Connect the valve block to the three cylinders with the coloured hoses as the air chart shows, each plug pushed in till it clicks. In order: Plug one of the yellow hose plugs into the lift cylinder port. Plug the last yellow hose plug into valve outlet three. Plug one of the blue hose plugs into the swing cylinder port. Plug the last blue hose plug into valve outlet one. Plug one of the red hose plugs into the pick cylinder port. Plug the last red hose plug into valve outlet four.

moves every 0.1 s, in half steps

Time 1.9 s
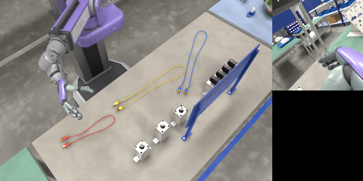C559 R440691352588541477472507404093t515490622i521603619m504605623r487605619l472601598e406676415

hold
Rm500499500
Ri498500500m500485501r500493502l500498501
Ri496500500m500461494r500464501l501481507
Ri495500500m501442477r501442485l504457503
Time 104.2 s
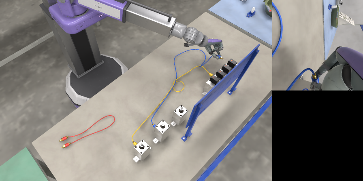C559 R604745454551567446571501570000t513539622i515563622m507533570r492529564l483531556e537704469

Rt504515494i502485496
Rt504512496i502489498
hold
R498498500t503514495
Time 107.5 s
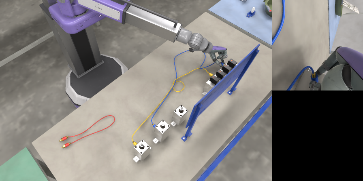C559 R611753446545568442578502562000t516539622i516562622m507532570r492529564l483531556e545711465

R505498478
R505500478500498498500
R507500476500498498500t504535479
R507500474
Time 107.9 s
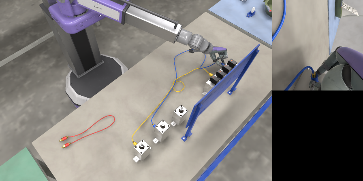C559 R611753445547568443576501565000t516540622i516563622m507532570r492529564l483531556e545711463

R507500478500498500500
hold
hold
R501500486t503530483i505469488r500500499
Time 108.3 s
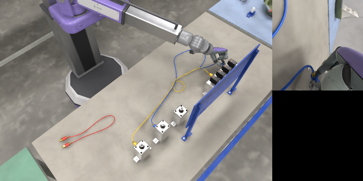C559 R611753444547568445575502566000t517540621i516563622m507532570r492529564l483531556e546711461

R497500488t501513495i502486497
R496500492t500499500i500499500r499500500l499500500
R494500494i500499500r499500500l500500499
R494500496t500498500i499499500r500500499l501500500
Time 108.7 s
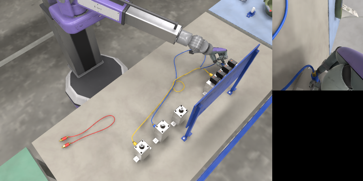C559 R611753444547568444575501566000t516540621i516567623m507532570r491529564l482531556e545711462

R490494501t500498500i500498500r501500500l501500500
R479476511498502500500t500496500i500499500m500500501r500500501l500500501
R463454522498504500500t500492500i500502500m500500503r500500503l500499504
R438438530500512500500t499490501i499503500m500499507r499501507l500500505
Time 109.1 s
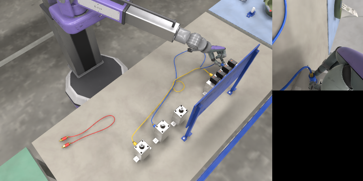C559 R607749446547568443576502565000t516536621i516568623m507532571r492529565l482531557e541708465

R415436529500520500500i499503500m500502508r500501505l500500506
R399446518500526500500t499495500i499500500m500501506l500501509
R392458502500526500500i500498500m500501504r500501503l500500505
R389472482500526500500i500497500m499503505r500501503
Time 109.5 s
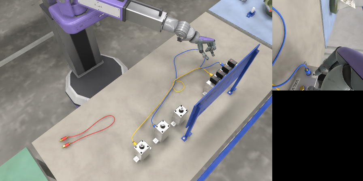C559 R588739450538568437585502552009t515528622i515570623m507533579r492530572l482531565e524698474

R390480466500526500500m499503505r500501503l500501502
R393490452500528500500m499503505r500501503l500501502
R397494444500528500500i500499500m500501505r499501503l500501502
R396498440500528502500m500500503l500501502
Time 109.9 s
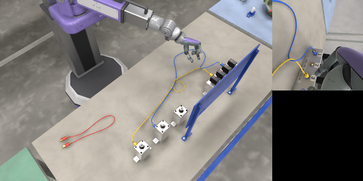C559 R567736441526568431593501536010t515528622i515568623m506536585r492531576l482532567e506696474

R396498440500526502500r500500502l500501504
R396500440498526502500l500501502
R396500440498526500500r500500501
R396500440500528500500l500500501
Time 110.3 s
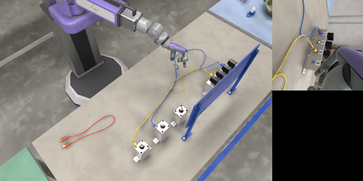C559 R546736429514568428598501520009t515527622i515567623m506536587r492531578l482533569e491696470

R396498440500528502500
R396498438500526502500
R396500438498526502500l501500501
R396500438498528500500
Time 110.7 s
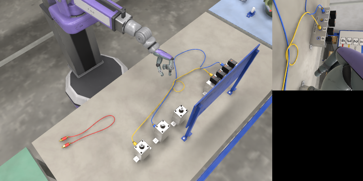C559 R528736419502568427600501504009t515527622i515567623m506536587r491532578l481532570e478696466

R396500438500528500500
R398500436500528502500
R400500431500528502500
R402498429498528502500
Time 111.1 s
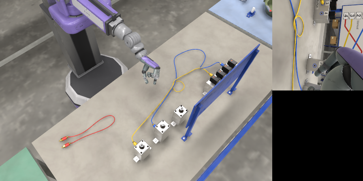C559 R508736406489568427599501486009t515527622i515567623m506536587r491532578l482532570e466696460

R404498429498526502500
R402498429500526502500
R402500431500526500500
R398500436500528500500
